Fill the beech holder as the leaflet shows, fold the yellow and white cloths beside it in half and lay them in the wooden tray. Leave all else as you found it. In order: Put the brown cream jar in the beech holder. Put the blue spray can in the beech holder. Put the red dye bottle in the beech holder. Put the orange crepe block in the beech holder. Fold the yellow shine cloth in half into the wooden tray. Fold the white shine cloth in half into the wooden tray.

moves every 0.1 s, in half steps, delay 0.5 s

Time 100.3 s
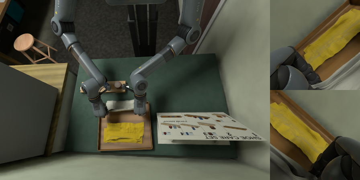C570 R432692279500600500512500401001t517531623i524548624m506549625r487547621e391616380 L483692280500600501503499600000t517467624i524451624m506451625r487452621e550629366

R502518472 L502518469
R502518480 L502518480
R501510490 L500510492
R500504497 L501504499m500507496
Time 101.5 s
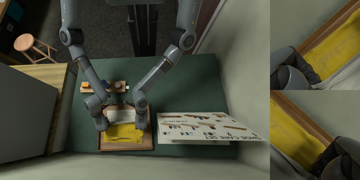C570 R433700261500600500512500401001t517531623i524548624m506549625r487547621e406616363 L484700262500600500503500600000t517466624i524451624m506450625r487452621e540622352

R501482493493500499500t500496501i501511500r499507500 L500480492492500500500i501489500m500492500r499493499
R501488490490500499500i500504499 L500486489490500502500i500496499
R502494486489500498500m500501500 L500494486489500500500i500500499
R504504484489500498500i500499500 L498506485487500499500
R502512483487500499500 L498512485489500500500
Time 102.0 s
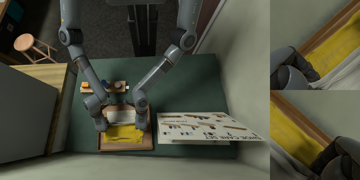C570 R433699260501600499513499401006t517533623i524555625m506556625r487557621e405615364 L484698262500600499503501600005t517465623i524446625m506443625r487442622e541622352

R502520486490500499500 L500518486492500500500
R501518490494500500500 L501516490494500500500
R501498496497500500500 L500498494
R501472499 L500474500497500500500
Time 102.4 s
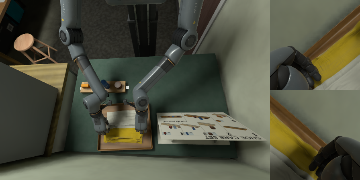C570 R433696258502600492512492401018t517530624i525565625m506564625r486564621e405616365 L484695259500600492503508600019t517471623i525435624m506436625r486436621e542622352

R497444503e455486510 L502446504
R499424513t500498500i500502500m500502500r500503500e440482518 L503426511t500503500i500497500m500497500r500497500
R494418538t500492500i501508500m500508500r499508500e428484539 L512418531t500509500i501491500m500491500r499491500
R489420561t500487500i501513500m500513500r499510500e423486556 L523422557t500514500i501486500m500486500r499486500e572514534
